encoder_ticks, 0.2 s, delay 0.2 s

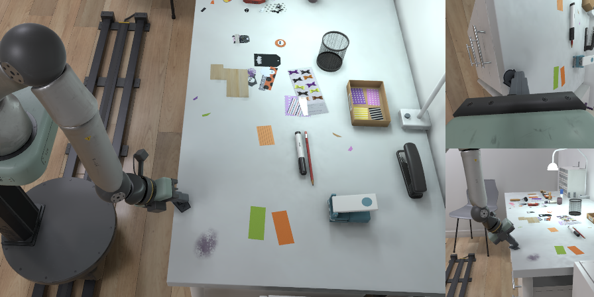R joints 25 41 -3 131 -57 -40 -62, 503 -115 17, 63 25 -73, 76 -2 65, 0. Torso joints 462. Camera 610 -622 1068, -1 53 -85, 100 4 1
2334,2520,2013,3540,1402,1593,1343,0,462

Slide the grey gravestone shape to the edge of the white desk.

2332,2519,2011,3544,1401,1606,1349,0,462
